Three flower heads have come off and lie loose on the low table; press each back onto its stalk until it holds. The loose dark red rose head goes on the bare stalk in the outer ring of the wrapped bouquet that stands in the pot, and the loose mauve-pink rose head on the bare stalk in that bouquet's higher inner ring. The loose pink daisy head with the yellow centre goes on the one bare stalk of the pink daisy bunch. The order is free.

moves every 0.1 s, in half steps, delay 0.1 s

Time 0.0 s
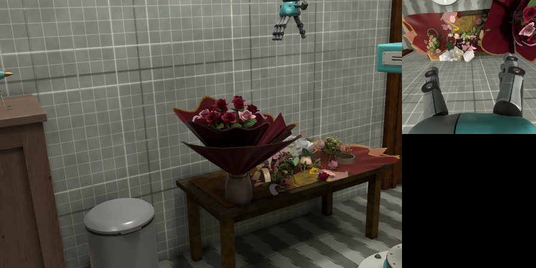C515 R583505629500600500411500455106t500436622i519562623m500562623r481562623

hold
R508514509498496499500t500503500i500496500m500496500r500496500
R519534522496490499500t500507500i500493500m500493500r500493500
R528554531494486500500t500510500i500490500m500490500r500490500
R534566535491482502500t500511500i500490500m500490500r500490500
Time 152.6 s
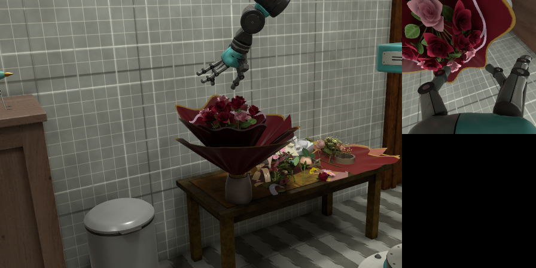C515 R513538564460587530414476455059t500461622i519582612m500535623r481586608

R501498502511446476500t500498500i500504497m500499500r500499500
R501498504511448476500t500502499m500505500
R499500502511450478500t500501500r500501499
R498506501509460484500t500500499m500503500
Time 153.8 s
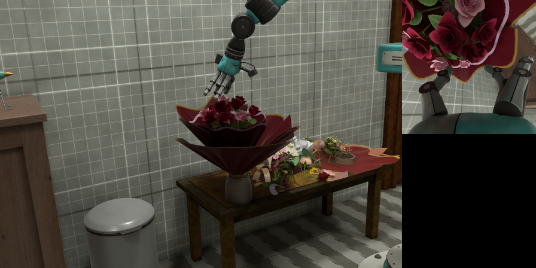C515 R511547565469593521451503413054t500464622i519584610m500534623r481583611

hold
R500500500r500502498
Ri500502498
Rr500502498
Rr500502498
Ri500503497
Rr500502498
hold
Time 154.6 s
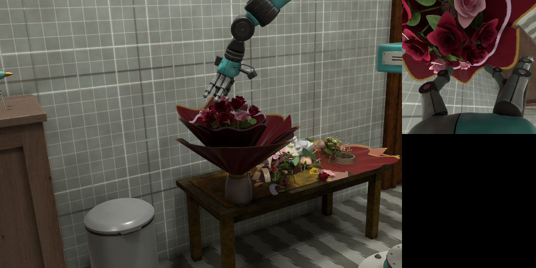C515 R511548565468592521451503413054t500464622i519584610m500534623r481581613

R500502500
R502510499
R504518499r500504497
R502522501
R498524501
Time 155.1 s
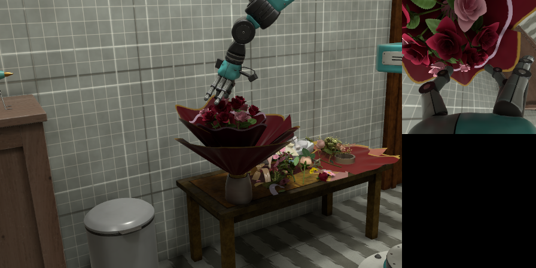C515 R512550565468593521451503413054t500464622i519584610m500534623r481581613

R495522503r500503497
R495520503r500503497
R498516501r500503497
R498512501r500502498
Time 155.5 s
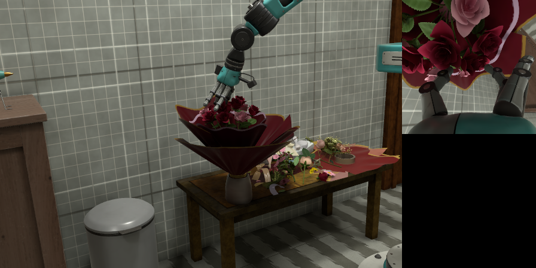C515 R511555566468593521451503413054t500464622i519584610m500534623r481583612

R498508501
R498506501
Rr500502498
R500500500r500502498
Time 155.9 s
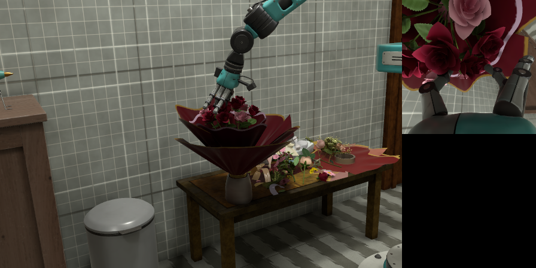C515 R510557566468593521451503413054t500464622i519584610m500534623r481582612

Rr500502498
hold
Rt500501500i500502498m500499500r500506495
Rt500505500m500495500
Rt500508500
Rt500510500m500495500
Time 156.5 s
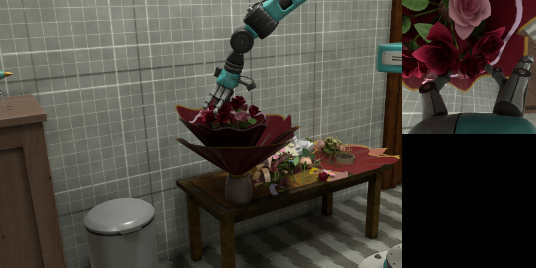C515 R510557566468592521451503413053t500465622i519584611m500533623r481583611

Rt500505500m500495500
Rt500505500m500495500
Rm500495500
Rt500504499i500502498m500496499r500499500
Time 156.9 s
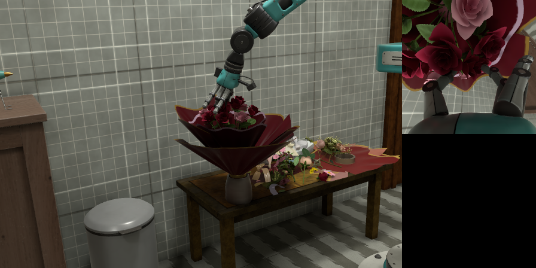C515 R510557566468592521451503413040t500472622i519584611m500527623r481586608

Rt500508498i500500499m500491498r500498502
Rt500510498i500497502m500487497r500495504
Rt500507499i500495504m500490498r500495504
Rt500508499i500496503m500489498r500495504
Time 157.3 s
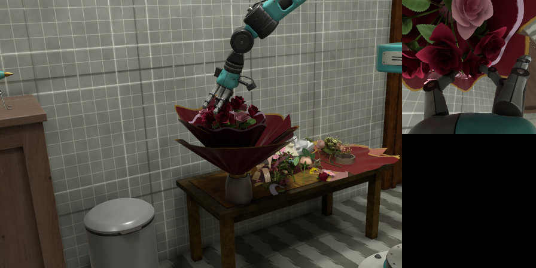C515 R510557566468592521451503413034t500475621i519581613m500524623r481585610

Ri500497502m500490498r500495504
Rt500507499i500498501m500491498r500495504
Rt500505499m500493499r500494504
Rt500503499i500503498m500496499
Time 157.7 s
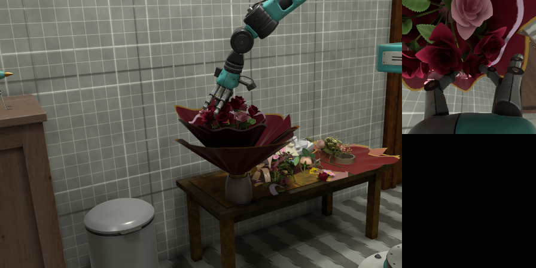C515 R510557566468592521451503413033t500476622i519574618m500523623r481579615

Rt500502499i500506496r500499501
Rt500501500i500507495m500498500r500499500
Ri500507495r500502499
Ri500506496r500504497
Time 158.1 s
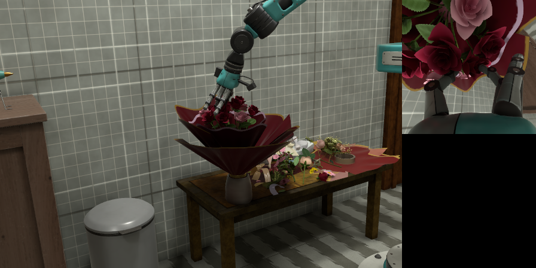C515 R510557566468592521451503413033t500475622i519576617m500524623r481576617

Rm500497499
Rt500506499m500492498
Rt500509497i500500499m500486496r500499501
R500498500t500510497i500498501r500495503
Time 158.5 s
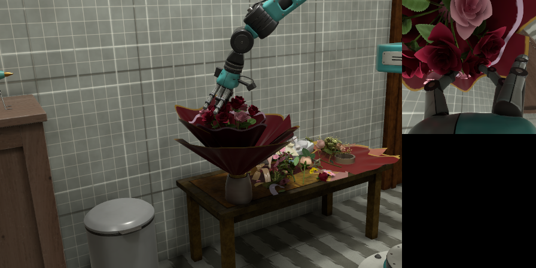C515 R510557566468592521451503413033t500475622i519580614m500523623r481579614

R498494501t500511497i500497502m500485496
R496488501t500511497i500498501
R493482502r500495503
R491476502i500501499r500494503
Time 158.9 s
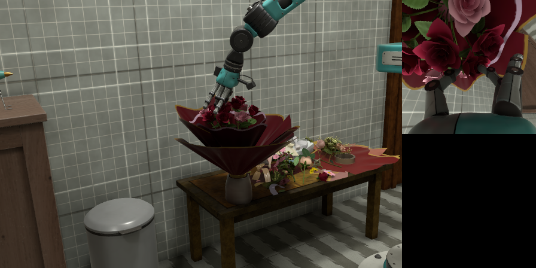C515 R510555566468592521451503413029t500477621i519574618m500522623r481574618

R489472503t500509498m500487496r500494503
R489470503t500507498i500503498m500489497
R489468503t500506499m500491498r500496502
R489472503t500505499m500492498
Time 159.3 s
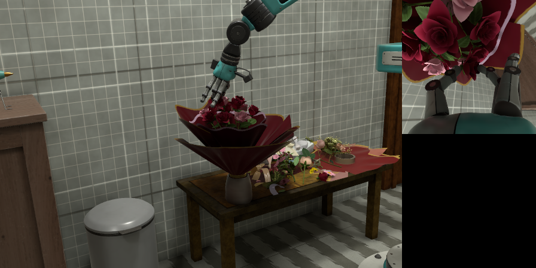C515 R508549566468593521451503413028t500478621i519571620m500521623r481568620

R493480502t500504499i500504497m500494498r500499500
R496488501t500503500i500505497m500495499r500502499
Rt500502499i500506496m500496499r500505498
Ri500507495m500497499r500507497
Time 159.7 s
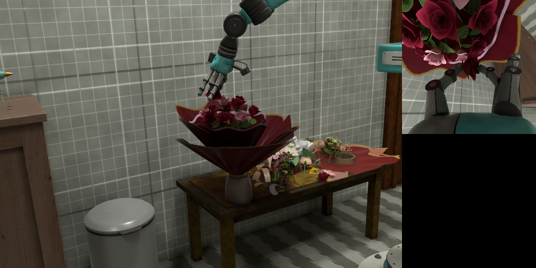C515 R506544567468592521451503413028t500478621i519572619m500521623r481566621

Rt500502499i500506496r500506496
Rr500505497
Rt500504500m500494499
Rt500506499i500501499m500491498r500499500
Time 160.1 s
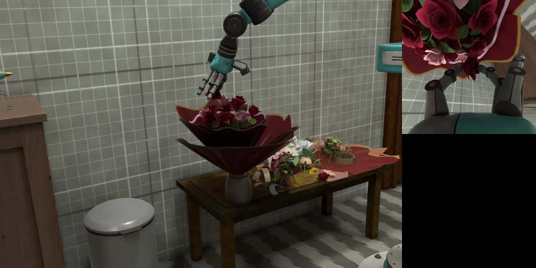C515 R506544567468592521451503413028t500478621i519578616m500521623r481573618

Ri500498501r500495503
Rm500492498
Rt500504499m500495499
R505486506t500503499i500503498m500496499r500501500
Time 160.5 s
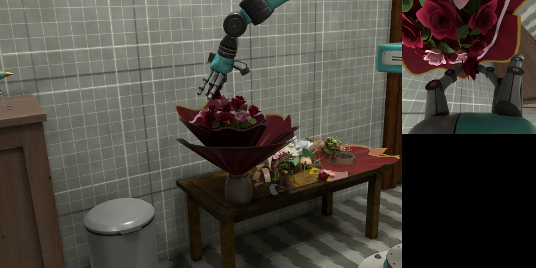C515 R506545567468592521451503413027t500478622i519575618m500520623r481571619

R515468513t500502500i500506496m500497500r500504498
R523460521499502502500i500507495m500498500r500506496
R528458527499504502500t500501500i500507495m500499500r500506496
R534458535497506503500i500505496r500506496
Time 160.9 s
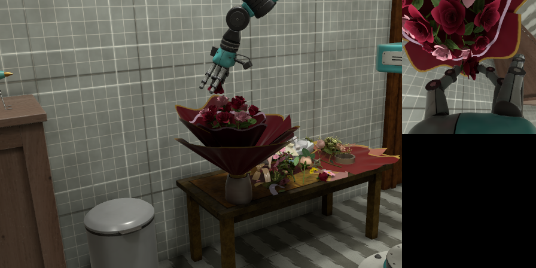C515 R509539569468592521450502413028t500478622i519577616m500521623r481574618

R538462540494508505500i500505496r500506496
R544468550492510506500r500505496
R546476555491514508500i500504497m500499500
R550484565489520509500r500503498
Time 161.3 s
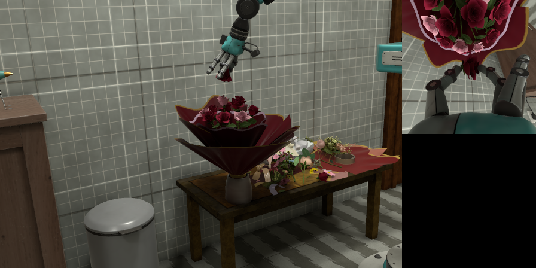C515 R517531579465592520445497416029t500478622i519581613m500522623r481580613

R551494569486524511500
R553506576483528514500i500502498
R558516581480532517500r500501499
R561526584475538520500
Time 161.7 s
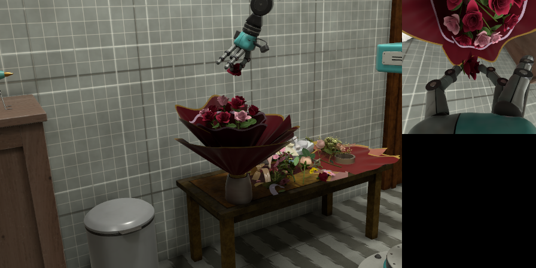C515 R528529594461590517432484429029t500478622i519584611m500522624r481583611

R566538588471544521500
R572548588469550522500
R578556589466554523500
R586562583464558525500
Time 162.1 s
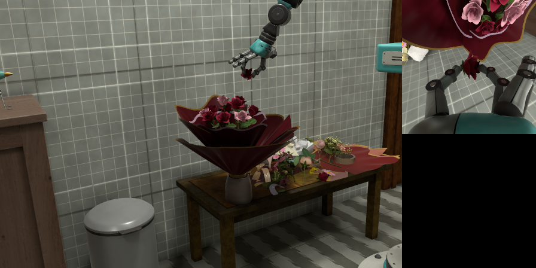C515 R543537613451586513417460461029t500478622i519585610m500523624r481584610

R597570580461564526500
R605574570459568526500
R613580562457572525500
R618582551457574525500
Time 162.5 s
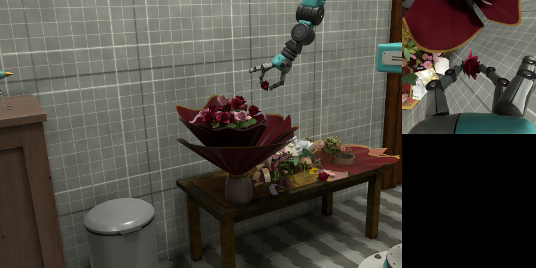C515 R563552631442580514422440518030t500478622i519585609m500523624r481584610

R623586542458576523500
R623588529460576522500
R619588520463574520500
R616592511466572517500
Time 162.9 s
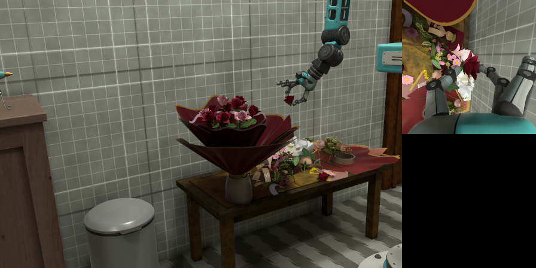C515 R590571641439576524460444573030t500478622i519585609m500523624r481584610

R606592502468568516500
R596594493473562513500
R585594487478554510500
R572596483481546509500
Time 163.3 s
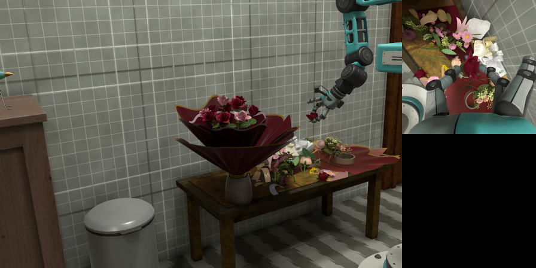C515 R614592643446576536511464593030t500478622i519585609m500523624r481584610

R560596480483540508500
R548592479488530507500
R540592478490524505500
R528584481493518502500
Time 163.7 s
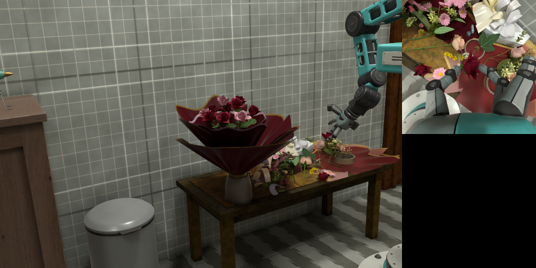C515 R628613639453578541541478589030t500478622i519585609m500523624r481584610

R522580483496514501500
R516570488498508501500
R511562491498504499500
R506546493
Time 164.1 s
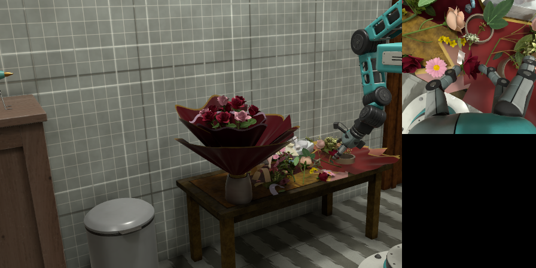C515 R633631635456579543551482584030t500478622i519585609m500523624r481584610

R503530497
R500516500
R500510500
R500508500
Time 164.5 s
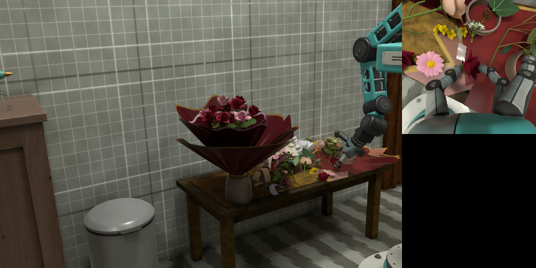C515 R634638635457579543551482584030t500478622i519585609m500523624r481584610

hold
hold
hold
R500500500
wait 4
R500502500
hold
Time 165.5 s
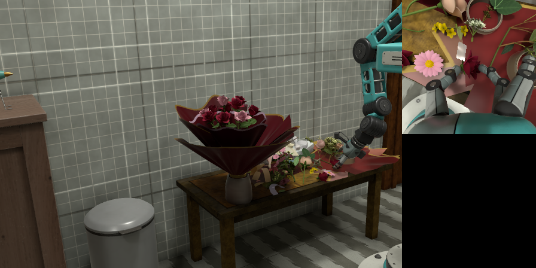C515 R634639635457579543551482584030t500478622i519585609m500523624r481584610

R500502500
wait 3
Rt500501500m500499500
Rt500501500m500499500
Rt500499500m500501500
hold
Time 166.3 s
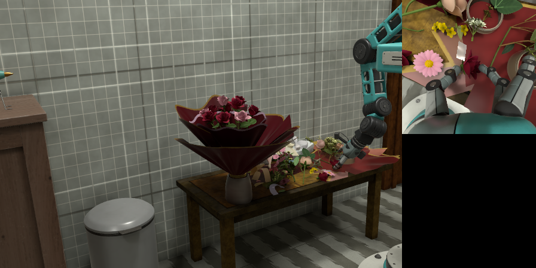C515 R634640635457579543551482584031t500478622i519585609m500524624r481584610

Rt500498500m500502500
Rt500498500
Rt500495500m500505500
Rt500491500m500507500r500501499
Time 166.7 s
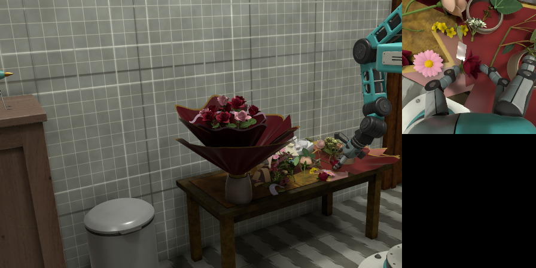C515 R634640635457579543551482584034t500476622i519585609m500525624r481584610

Rt500489500i500501499m500509500
Rm500506500r500502499
Rm500503499
hold
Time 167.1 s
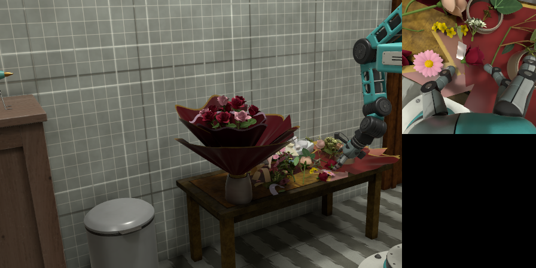C515 R634640635457579543551482584051t500467622i519586609m500533624r481586609

Rt500499500
Rr500501499
Rr500502498
hold
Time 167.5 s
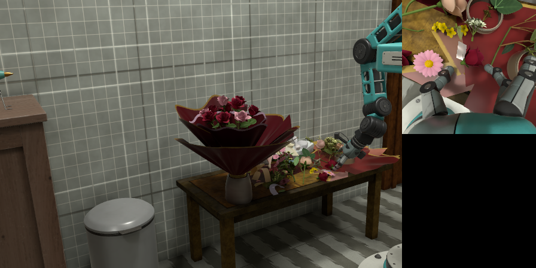C515 R634640635457579543551482584053t500465622i519586609m500533623r481585610

hold
hold
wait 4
R501482496
R504464493500502500500
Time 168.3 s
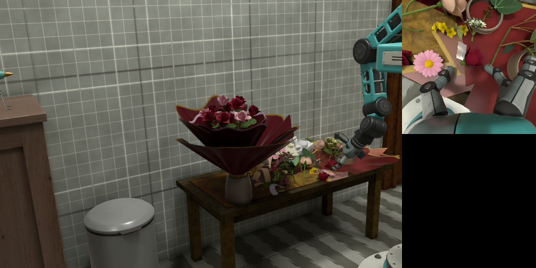C515 R634639635457579543551482584053t500465622i519586609m500534623r481585610

R504456493
R502458494499500498500
R496474499486504490500
R491488508476508481500
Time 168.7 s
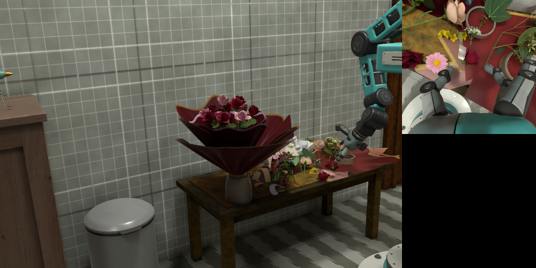C515 R635630633459581542552483584053t500465622i519586609m500534623r481585610

R490494514472512473500
R489496518464516465500
R488498521462518460500
R484498525460518457500
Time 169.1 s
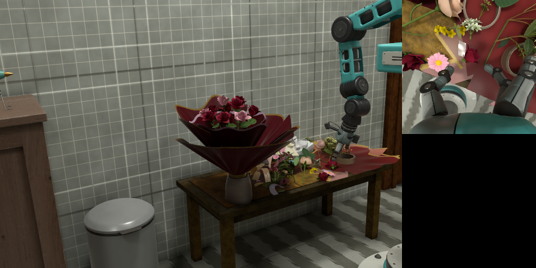C515 R632629636481595524557491582053t500465622i519586609m500534623r481585610

R485500523458518457500
R486500521458518459500
R486500521459518461500
R489502518464514465500
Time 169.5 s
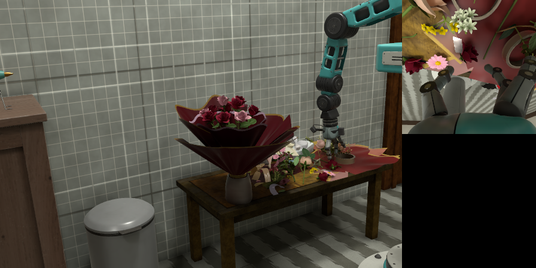C515 R630629640514599494566495575053t500465622i519586608m500534623r481585610

R490506512472510473500
R496514505486506485500
R500516500495502496500
R500510500
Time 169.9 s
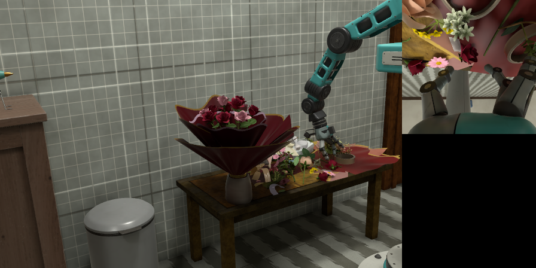C515 R628631642529593477570496571053t500465622i519586608m500534623r481585610

hold
hold
hold
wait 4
R502510499500498500500
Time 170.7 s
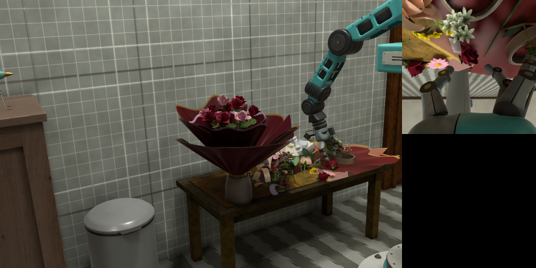C515 R628632642528593477570497572053t500465622i519586608m500534623r481585610

R502518499502496501500
R503524497504496501500
R505526497504496501500
R505526497
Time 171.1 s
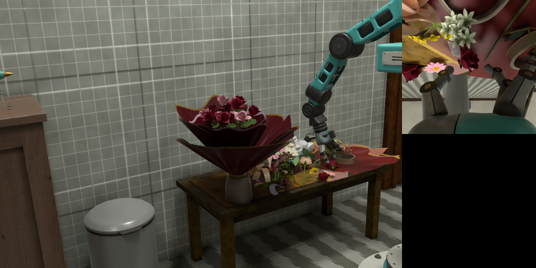C515 R629636642528594479568496573053t500465622i519586608m500534623r481585610

R502522499
R502516499
R500510500
R500508500
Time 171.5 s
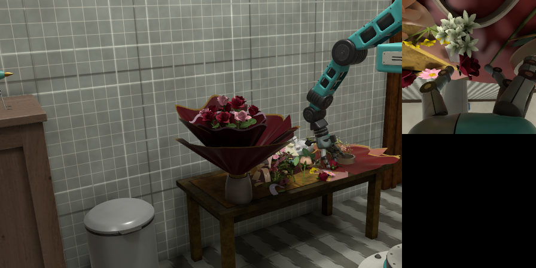C515 R630640641528594480567496574053t500465622i519586608m500534623r481585610

hold
hold
R500500500
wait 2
Rt500503500m500496500
Rt500507500m500493500
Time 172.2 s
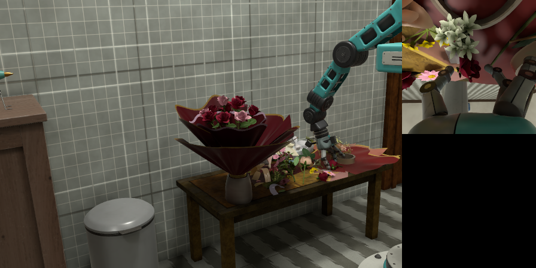C515 R630641641528594480567496574053t500465622i519586608m500534623r481585610

Rt500510500m500490500
Rt500504499i500499501m500495499r500501499
Rt500501500i500500501m500499500r500502498
Rt500502500m500498500
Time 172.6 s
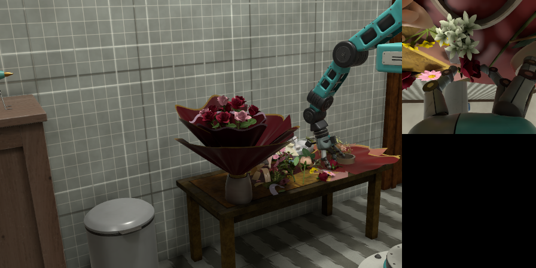C515 R630641641528594480567496574039t500472622i519586608m500526623r481584610

Rt500502500r500502498
Rt500506499i500498501m500492499r500501499
Rt500503500i500501499m500498500r500502498
Rt500503499m500497499
